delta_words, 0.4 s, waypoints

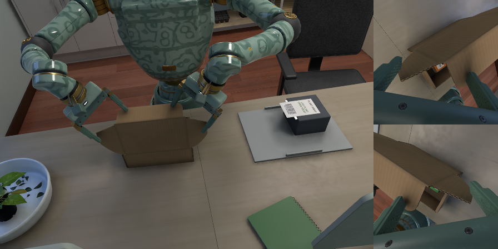R -271 555 573, 45 89 7, -67 39 -64, 108. L -39 557 585, -47 88 3, -72 -41 56, 108. Base. Camera 1510, -6 71 70, 100 8 0

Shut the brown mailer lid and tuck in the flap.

R down 25 away 11 tipaway 6 cw 11 tipright 7 L left 1 down 26 away 11 tipaway 5 ccw 11 tipleft 7 close 1 B500500500
